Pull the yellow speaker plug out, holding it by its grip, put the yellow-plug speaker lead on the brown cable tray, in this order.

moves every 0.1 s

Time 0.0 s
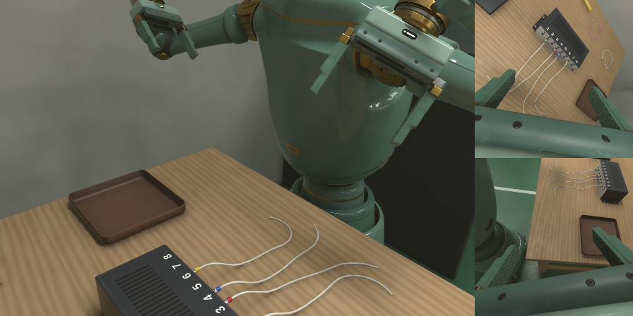C528 R470555480545564438440470426110e447569568 L542551372445576465418459539110e624558378

L500500500500500500481
L496503499499501500500
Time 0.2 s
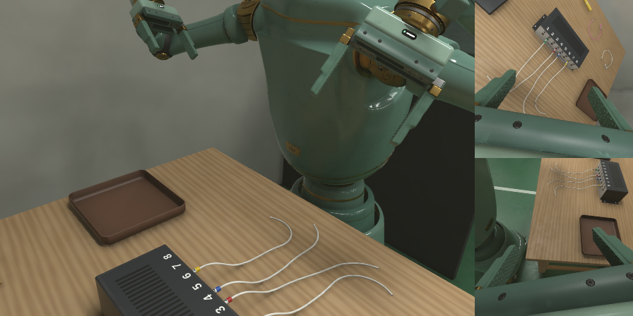C528 R470555480545564438440470426110e447569568 L541551372445576465418459540093e624558378

L489509497497502499464
L479517496495504498500
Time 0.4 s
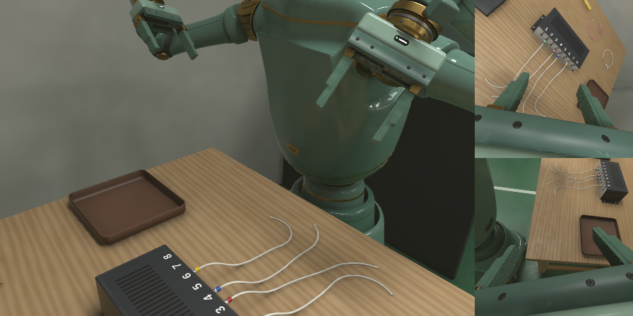C528 R470555480545564438440470426110e447569568 L538554371445576465418461542072e623558378

L471524494494506497481
L465529494492508496500
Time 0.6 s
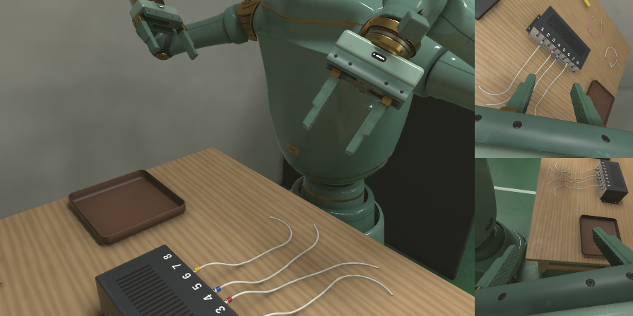C528 R470555480545564438440470426110e447569568 L532560370446576464419465547053e622556376

R501499501 L463531495490508496481
L463533497489509496500
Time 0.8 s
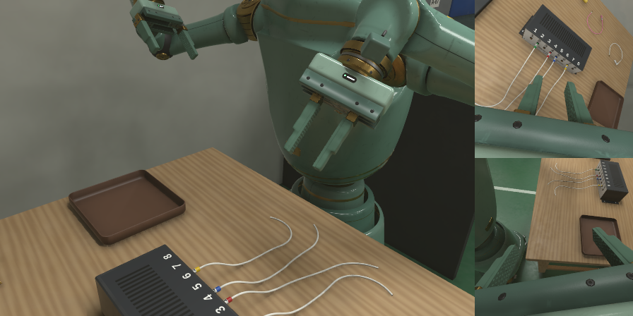C528 R470555480545564438440470426110e447569568 L524566368447575461421472554034e620552375

L464535499489510495481
L465536502489511495500
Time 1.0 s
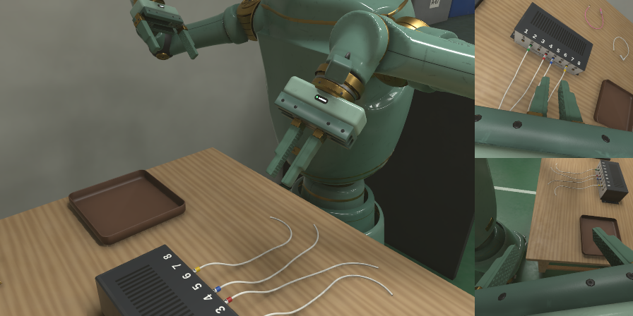C528 R470555480545564438440470426110e447569568 L516574368447574459424479562015e616546372

L466536504489511495500
L467537506489510496500
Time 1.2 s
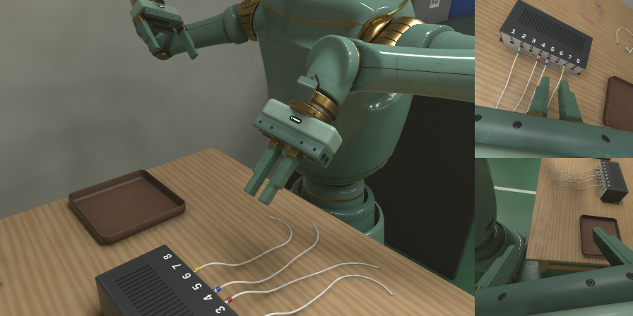C528 R470555480545564438440470426110e447569568 L510581369447573457428488568015e609537370

L467538506490509496500e452472489
L469538504492508497500
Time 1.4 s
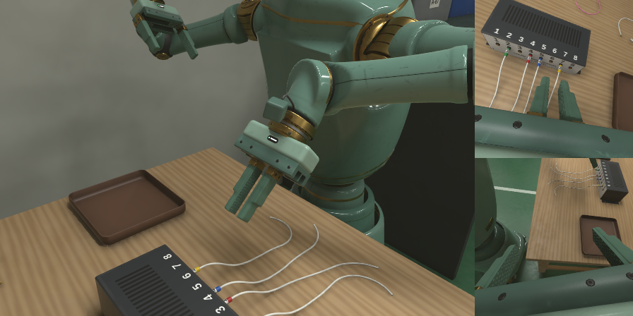C528 R470555480545564438440470426110e447569568 L503589369447572455432495573015e599531368

L471536500493507497500
L476530497496505498500
